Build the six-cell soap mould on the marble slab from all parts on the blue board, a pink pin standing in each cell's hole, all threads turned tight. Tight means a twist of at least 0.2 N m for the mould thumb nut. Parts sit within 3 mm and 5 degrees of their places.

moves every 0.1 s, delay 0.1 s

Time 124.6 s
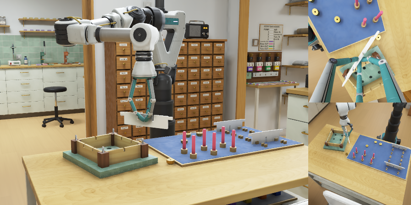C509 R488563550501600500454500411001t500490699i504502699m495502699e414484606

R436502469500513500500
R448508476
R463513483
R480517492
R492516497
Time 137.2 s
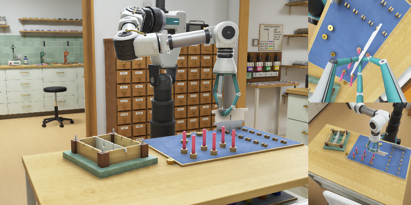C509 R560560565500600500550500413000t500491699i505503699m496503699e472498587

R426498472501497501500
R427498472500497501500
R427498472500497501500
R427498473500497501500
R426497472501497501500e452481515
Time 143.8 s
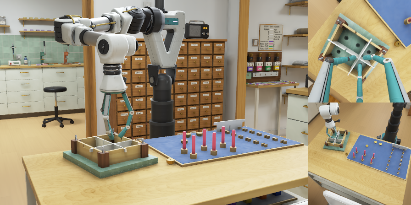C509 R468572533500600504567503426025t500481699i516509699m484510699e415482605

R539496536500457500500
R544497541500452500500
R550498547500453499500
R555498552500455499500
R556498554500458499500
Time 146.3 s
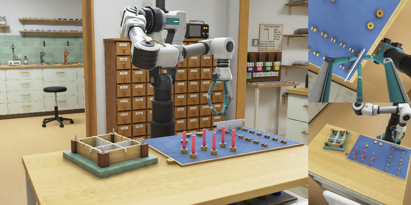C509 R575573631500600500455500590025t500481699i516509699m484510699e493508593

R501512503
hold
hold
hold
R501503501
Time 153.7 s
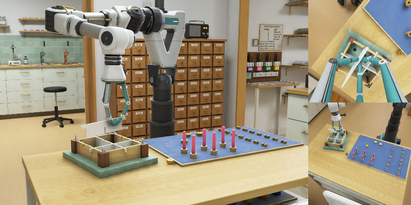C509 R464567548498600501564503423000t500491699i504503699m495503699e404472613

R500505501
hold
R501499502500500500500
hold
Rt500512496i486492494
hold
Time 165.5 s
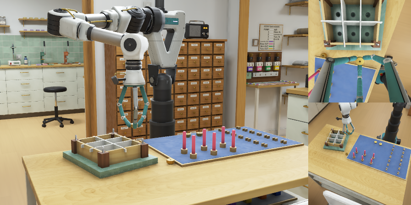C509 R479570562500600500483500599022t500484699i515509699m485509699e406475611

R433486474500496500500
R433488474500495500500
R433489475500494501500
R435492476
R440495478499497501500i484490494m518490493e493495509
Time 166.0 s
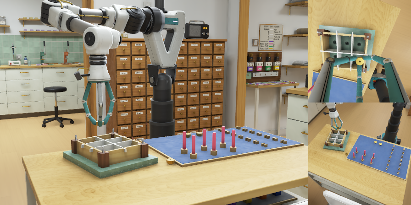C509 R449566550500600501476499597022t500484699i515510699m484508699e398465620

R453503483
R468510489
R483515495
R494515499
R499510501
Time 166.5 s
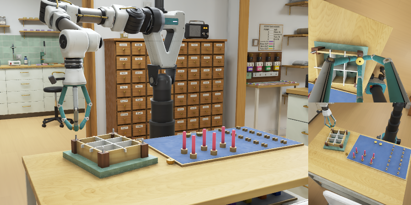C509 R432569543500600500474500597022t500484699i515509699m485509699e396464623

hold
hold
R501499501
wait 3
R500501502500500499500
R501504502
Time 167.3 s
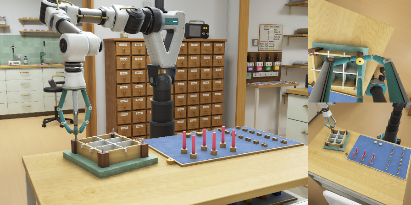C509 R432572543499600500474500597022t500484699i515509699m485509699e397464622

R501506502
R501507502
R500507502
R500507502
R500505501
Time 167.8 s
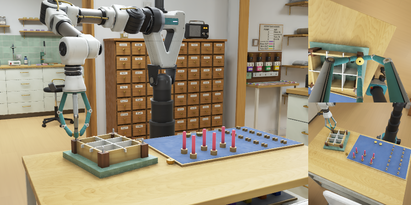C509 R432575543500600500474500597022t500484699i515509699m485509699e397465621

R501503501
hold
hold
R500499502500510500500
R500499502500522500500
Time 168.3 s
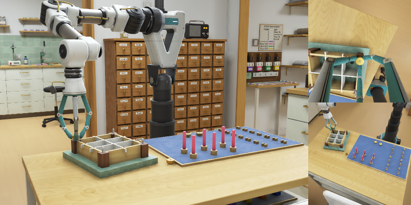C509 R432576543500600500474500597022t500484699i515509699m485509699e397466621

R500499502500541500500
R500499502500557500500i482493494m516488493
R500499502500568500500
R500499502500572500500
R501499502500573500500
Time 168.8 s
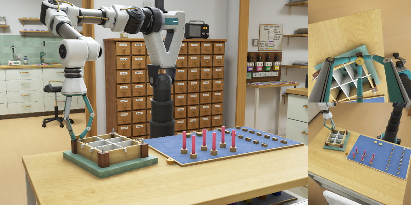C509 R432576543500600500536500593022t500483699i516508699m485509699e397465621

R501499502500573500500
R501499502500572500500
R501499502500572500500
R501499502500573500500
R501499502500573500500
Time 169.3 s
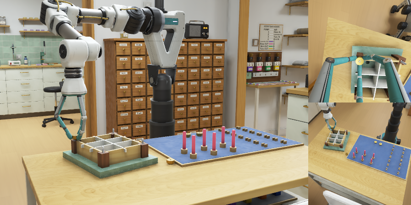C509 R432576543500600500599500511022t500483699i515509699m485508699e397465621

R501499502500573500500
R501499502500573499500
R501499501500573499500
R501499501500573500500
R501499501500572500500
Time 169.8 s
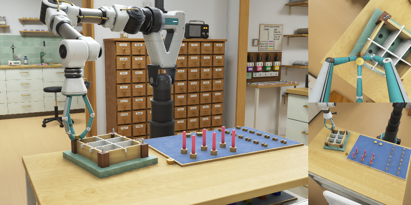C509 R432576543500600500554500416022t500483699i515509699m485508699e397465621

R501499501500572500500
R500499501500573500500
R500499501500573500500
R500499501500573500500
R500499501500573500500e499505499
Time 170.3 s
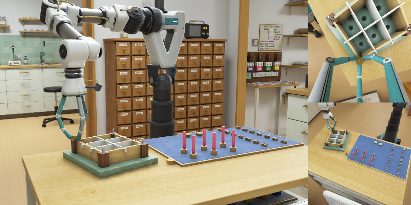C509 R432576543500600500450500414022t500483699i515509699m485508699e398465621

R500499502500573500500
R500499502500573500500
R500499502500572500500
R500499502500568500500
R500499502500548500500
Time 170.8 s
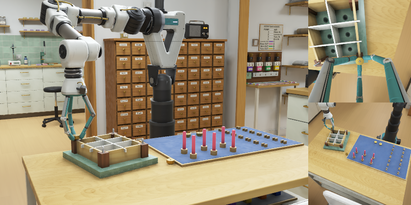C509 R432576543500600500400500506022t500483699i515509699m485508699e398465621

R500499502500525500500
hold
hold
hold
R500499502500496500500t500509497i487494495m512492495
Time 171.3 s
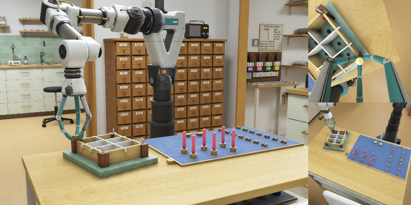C509 R432576543501600500412500547022t500483699i515509699m485508699e397465621

R500499502500493500500t500503499i495498499m504497499
R501499502500491500500t500499500i501500500m499500500
R501499501500487500500t500499500i501501500m499501500
R501499501500470500500t500499500i501501500m499502500
R500499501499451500500t500498500i501501500m498502500
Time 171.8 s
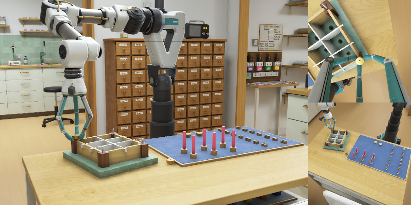C509 R432577543500600501406500535026t500481699i517510699m483509699e398465621

R500498501499437500500t500495500i504502500m496503500
R500498502499432500500m496502500
R501498502500431500500t500496500m497502500
R501498501500431500500
R501498501500431500500i501500500
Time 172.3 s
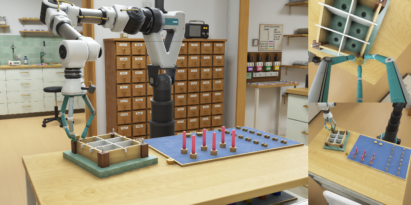C509 R432577544500600500417500444036t500475699i521512699m479512699e398465621

R500498501500431500500
R500499502500430500500
R500499502500430500500
R501499501499430500500m499500500
R501498501499431500500
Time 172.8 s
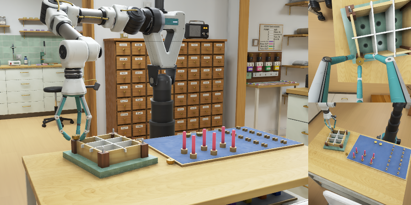C509 R432577544500600501508501400037t500475699i522512699m479513699e398465621

R500498501500431500500
R500498502500431500500
R500499502500431500500
R500499502500430500500
R500498501500430500500
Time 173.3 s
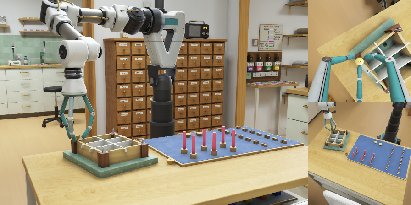C509 R432577543500600500590500457038t500475699i522512699m478513699e398464621

R501498501500430500500
R501498501499431500500
R501499502499431500500
R500498502499431500500
R500498502500431500500
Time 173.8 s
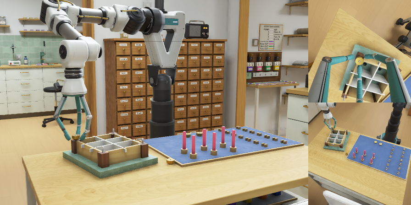C509 R432577543500600500582500558038t500475699i522512699m478513699e398464621

R500498501500431500500
R500499501500430500500
R500499501499430500500
R500498502499434500500
R501498502499454500500
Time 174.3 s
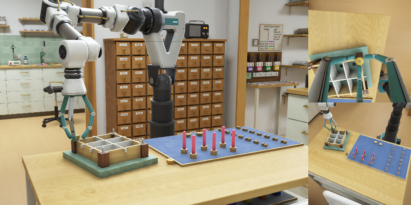C509 R432577543500600500490500600038t500475699i522512699m478513699e398464620

R501498502500477500500
R501499501500493500500
hold
R500498501
Rt500502500i498499500m502499500
Rt500507500i493496500m507496500
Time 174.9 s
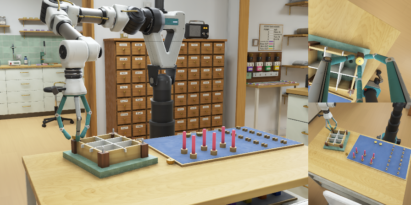C509 R432577543500600500461500592038t500475699i522512699m478513699e398464620

Rt500503500i499500500m501500500
Rt500504499i494497498m506497498
Rt500501500i498499500m501499500
Rt500503501i497498501m503498501
Ri502501501
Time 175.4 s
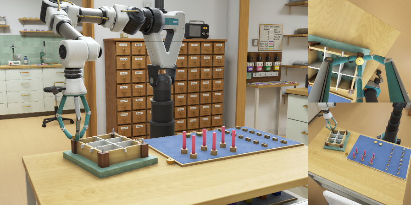C509 R432577543500600500461500592026t500481699i516509699m483509699e398464620

Rt500504500m503498500
Rt500503499i495497499m504498499
Rt500507498i489494497m509495497
R500499502500502500500t500507497i489494496m510494496
R500499502500510500500t500509497i489494496m511493496
R500499501500521500500t500509497i488493496m511493496
R500498501500539500500i488494496
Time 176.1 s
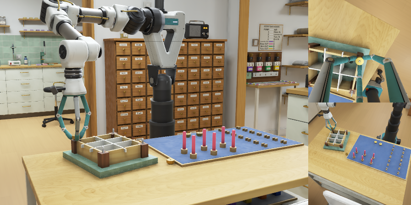C509 R432577543500600500467500594022t500483699i516508699m485509699e398464620

R500498501500554500500
R500498502500564500500
R500499502500567500500
R500499502500568500500
R500499502500568500500t500510497i487494496m512492495
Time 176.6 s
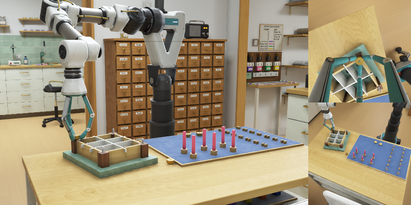C509 R432577543501600500549500587022t500483699i515508699m485509699e398464620

R500498502500568500500t500509497i488494496m511492495
R500498501501568500500t500510497i487493496m512491495
R500498501501568500500t500509498i489494497m511492496
R501498501500568500500t500510497i487493496m513491495
R501498502500568500500t500508498i488494496m511492496
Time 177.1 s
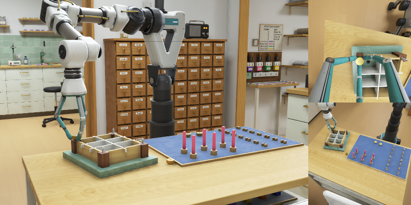C509 R432577543500600500600500503022t500483699i515509699m485508699e398464620

R500498502500568500500t500510497i486493495m513491495
R500499502500568500500t500509497i488493495m512491495
R500499501500568500500i489494496m511492496
R500498501500568500500i488493495m512491495
R500498501500569500500i488494496m511492496
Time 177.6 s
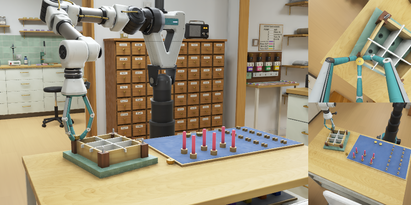C509 R432577543500600500554500416022t500483699i515509699m485508699e398463620

R501498501500569500500t500510497i486493495m513491495
R501498502500568500500t500509498i487493496m511491496
R500498502500568500500t500511497i486492495m513490495
R500498502500568500500t500512496i484491494m515489494
R500498501500568500500t500509497i489494496m511492496
